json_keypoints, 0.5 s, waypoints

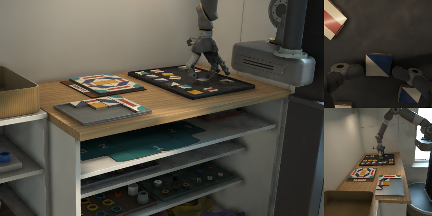R 590 -152 25, -1 1 -100, -1 -100 -1, 49, tips 0 -37 158, 30 125 157, 0 35 160, -30 125 157. Base. Camera -820 1243 498, 73 -61 -30, -63 -78 4
{"arm": {"points": [590.9, -153.2, 145.2, 590.5, -117.8, 25.5, 590.0, -186.5, 24.9], "thumb": [0.0, -37.0, 158.1], "index": [30.3, 124.8, 156.9], "middle": [0.0, 35.0, 160.5], "ring": [-30.3, 124.6, 156.8]}, "base": [0.0, 0.0, 0.000]}

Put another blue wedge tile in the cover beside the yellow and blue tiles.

{"arm": {"points": [589.5, -153.4, 132.9, 590.3, -117.6, 13.3, 589.9, -186.7, 12.5], "thumb": [0.0, -36.8, 158.1], "index": [30.3, 124.0, 156.8], "middle": [0.0, 34.6, 160.4], "ring": [-30.3, 124.3, 156.8]}}
